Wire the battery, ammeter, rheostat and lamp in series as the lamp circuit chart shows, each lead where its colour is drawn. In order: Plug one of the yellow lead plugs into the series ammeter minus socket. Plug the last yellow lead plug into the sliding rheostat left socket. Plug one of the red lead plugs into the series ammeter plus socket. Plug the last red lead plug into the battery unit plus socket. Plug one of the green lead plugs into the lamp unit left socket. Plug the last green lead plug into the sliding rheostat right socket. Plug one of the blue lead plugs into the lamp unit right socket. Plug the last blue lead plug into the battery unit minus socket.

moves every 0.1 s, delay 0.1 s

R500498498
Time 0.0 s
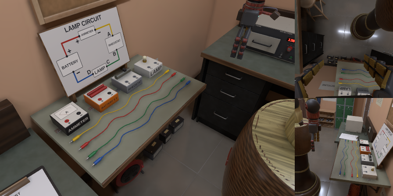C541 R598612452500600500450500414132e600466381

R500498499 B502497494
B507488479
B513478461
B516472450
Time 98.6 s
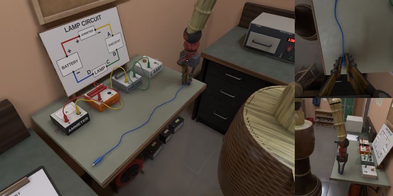C541 R553674480504600505425500566011e568511431

hold
R502497497
R501492497500500500500
R499483499500502503500
R497474501499505507500
R495470502499509512500
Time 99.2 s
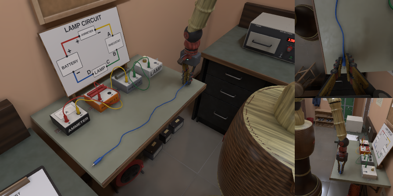C541 R553671480503600505425499566011e569509430

R492469505498512517500
R490471507498514521500
R486473510498516524500
R484476512499518526500
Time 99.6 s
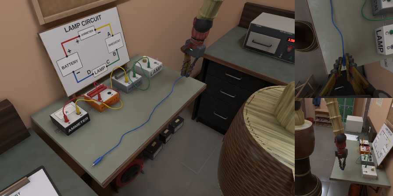C541 R550659482483598504438486577011e578501427

R480477515499520529500
R476477518498521532500
R473479521498522534500
R473482523499523534500
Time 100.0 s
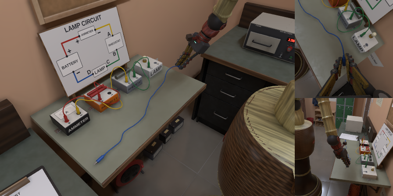C541 R542650487448585511471470591011e588502425

R473486523499524534500
R473487524499524534500
R473491524499523533500
R473494524499523533500
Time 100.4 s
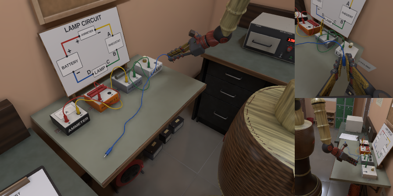C541 R531645497422554530516470594011e592514428

R473499523499523532500
R474505522499522529500
R478510519500518524500
R483514514500513517500
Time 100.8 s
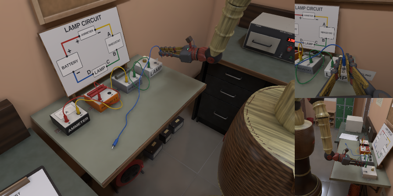C541 R519645508418519555553489584011e584534431

R489514509500508510500
R494512505500504505500
R498507501
R500503499
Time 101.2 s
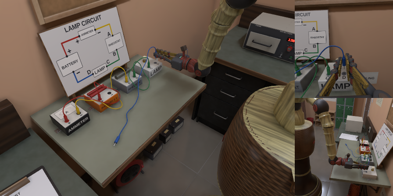C541 R514651513424506564565499576011e577549432

R500500498
hold
hold
hold
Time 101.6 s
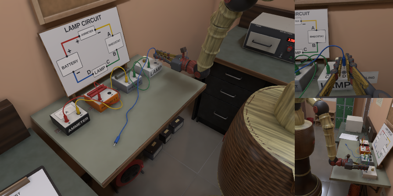C541 R513652513424506565565499576011e577550432

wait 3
R500500498
R500502498
R500503498
R500503498
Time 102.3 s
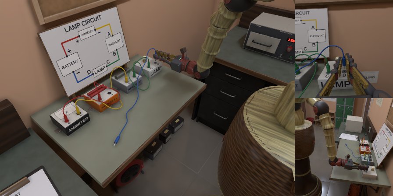C541 R513653513424506565565499576011e577551432

R500503498
R501503498
R501503499
R501503499
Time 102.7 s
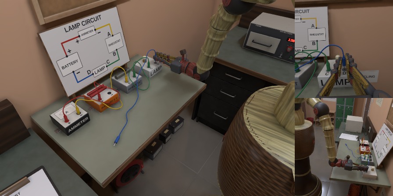C541 R513655513424506565565499576011e577553432

R500502499
R500502498
hold
hold
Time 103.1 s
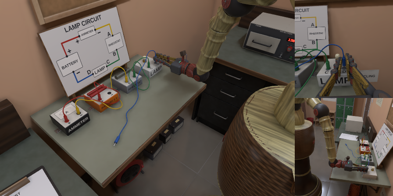C541 R513657513424505565565499576011e577555432

hold
R500501498
R500503498
R501506498499500499500
R501508497
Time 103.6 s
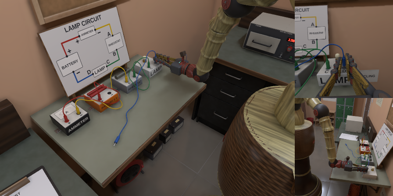C541 R513658513424505565565499576011e577556433

R501507497498500499500
R501509496
R501510496
R501511496
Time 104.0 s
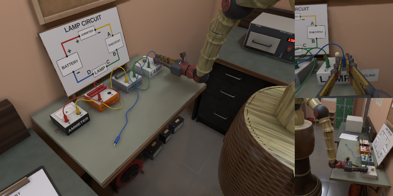C541 R514659513424505565565500576011e577557433

R501508496498500498500
hold
R501505496
R501502497499500499500
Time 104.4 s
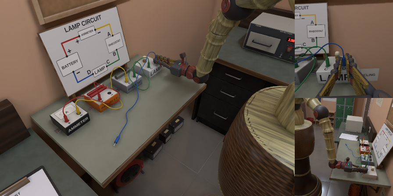C541 R514660513424506565565499576011e577558433

R500500498500500500500
R500497498
hold
R500497499
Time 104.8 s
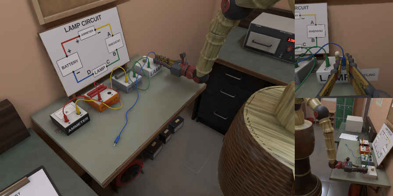C541 R513660513424506565565500576011e577558433

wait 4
R500496499
hold
hold
R500496499501500501512
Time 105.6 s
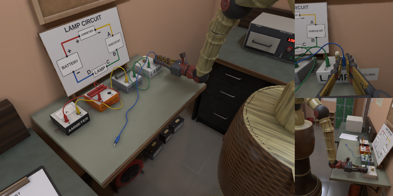C541 R513660513424506565565500576011e577557433

R500497499
hold
hold
hold
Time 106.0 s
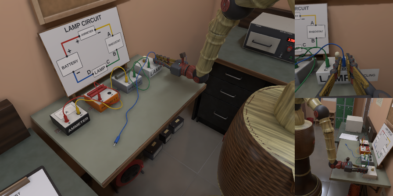C541 R513659513424505565565499576017e577558433

hold
R500499498500500500504
hold
hold
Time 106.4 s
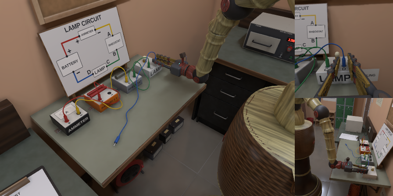C541 R513660513424505565565500576027e577558433

hold
R502498497
R505497495
R510496491
R515494486501500499500
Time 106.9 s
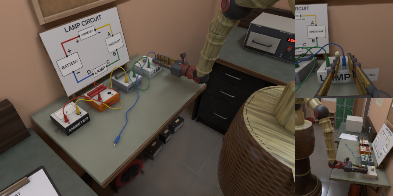C541 R514660512424505565565500576027e577557433

R518490480504498495500
R519484474508495489500
R515477471515491481500
R508472466522487472500
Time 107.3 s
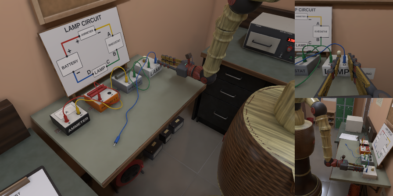C541 R521656505423508563562490578027e582550432

R499471461528483467500
R491472456531480464500
R486476453532477464500
R482478453533475465500
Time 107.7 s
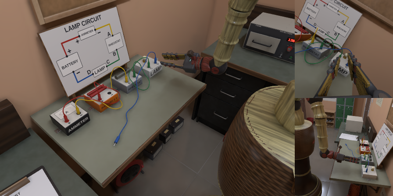C541 R523647491418520553536447576027e586529424

R480482452533473466500
R479485451533471468500
R478487451532468469500
R477489451532467470500
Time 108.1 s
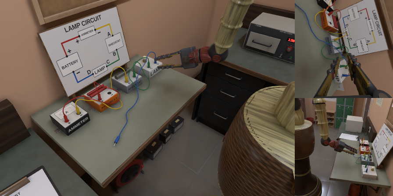C541 R514638470418543537471412537027e582510411

R476490452531465472500
R475492451530463474500
R475493452528461475500
R475495452527460476500
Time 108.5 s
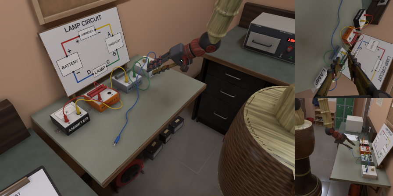C541 R505635450425562522434430474027e576497395

R475496453526458478500
R475497453525457479500
R474498454523456480500
R474500453521454481500
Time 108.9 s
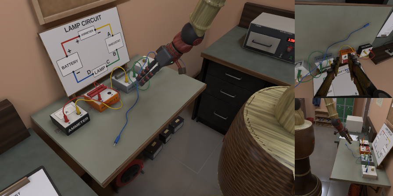C541 R494634430440579509450472418027e570489382

R474503454519453482500
R474505455516452483500
R475508456514452485500
R476510459511454486500
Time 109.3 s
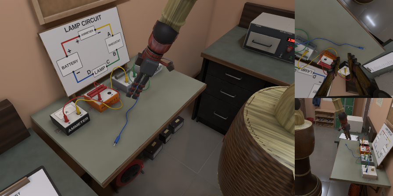C541 R483636411460592500511505401027e554483378

R478513461509455487500
R479519463507453487500
R481525465506454488500
R485529472504460490500
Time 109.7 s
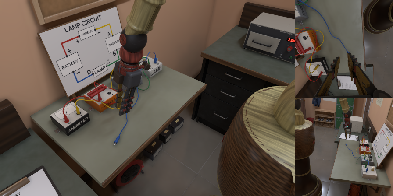C541 R473642394482598494572509431027e534484374

R489530480502469492500
R495527488501481495500
R498521494500491498500
R501512498500496500500
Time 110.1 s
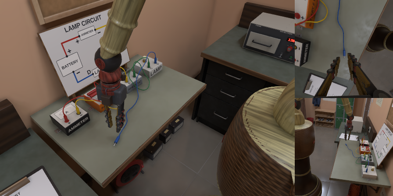C541 R467655385498600494596500471027e521496370

R501505499500499501500
hold
hold
hold
